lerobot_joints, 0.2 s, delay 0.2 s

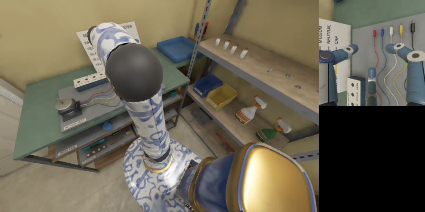R joints -12 2 -34 103 -41 56 -122, 443 -294 198, 15 -65 -74, -42 64 -65, 62, tips 0 -39 147, 34 19 147, -34 19 147. Torso joints 387. Camera -17 92 552, 34 -48 -81, -82 -58 0
{"j1.pos": -12.4, "j2.pos": 2.0, "j3.pos": -33.9, "j4.pos": 103.4, "j5.pos": -40.7, "j6.pos": 55.8, "j7.pos": -121.6, "grip.pos": 43, "thumb_x.pos": 0.0, "thumb_y.pos": -38.6, "thumb_z.pos": 146.6, "index_x.pos": 33.8, "index_y.pos": 19.4, "index_z.pos": 146.9, "middle_x.pos": -33.7, "middle_y.pos": 19.4, "middle_z.pos": 146.9, "t1.pos": 387.3}

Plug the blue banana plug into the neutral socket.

{"j1.pos": -10.1, "j2.pos": 11.9, "j3.pos": -35.8, "j4.pos": 100.3, "j5.pos": -38.5, "j6.pos": 56.1, "j7.pos": -107.0, "grip.pos": 25, "thumb_x.pos": 0.0, "thumb_y.pos": -27.3, "thumb_z.pos": 146.6, "index_x.pos": 24.3, "index_y.pos": 13.9, "index_z.pos": 146.9, "middle_x.pos": -24.3, "middle_y.pos": 13.9, "middle_z.pos": 146.9, "t1.pos": 387.3}
